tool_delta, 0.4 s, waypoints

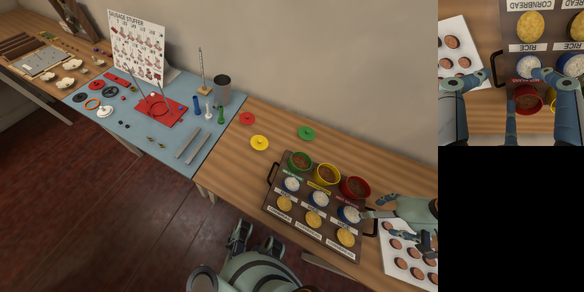R 504 509 27, 0 100 0, -47 0 88, 78, tips 0 -47 146, 41 23 146, -41 23 147. Base. Camera 613, 0 88 48, 100 0 0

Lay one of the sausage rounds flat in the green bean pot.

R467471500500501451501t500500500i500500500m499500500 B500500500
